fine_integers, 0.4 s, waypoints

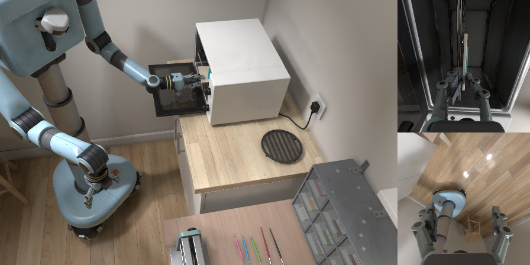R 499 -241 989, -10 0 -100, 0 -100 0, 104. L 459 454 992, 67 74 -3, 3 1 100, 6. Camera 1052 -550 2026, -32 54 -77, 83 55 4
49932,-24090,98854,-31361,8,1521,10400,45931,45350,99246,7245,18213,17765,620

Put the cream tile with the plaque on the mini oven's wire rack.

49911,-24112,98852,-31358,9,1526,10400,45961,45351,99007,7261,18219,17761,25
